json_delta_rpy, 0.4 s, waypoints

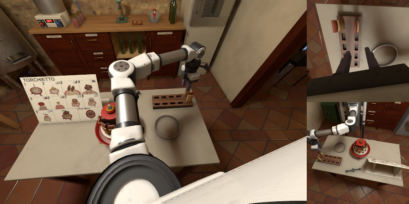R 678 -384 196, 0 1 -100, -100 0 0, 38. Base. Camera 242 -25 694, 60 -21 -77, -33 -95 0

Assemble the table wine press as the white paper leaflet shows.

{"arm": {"position": {"x": -4.2, "y": -47.9, "z": -16.4}, "rotation": {"roll": -0.2, "pitch": -0.1, "yaw": -14.9}}}
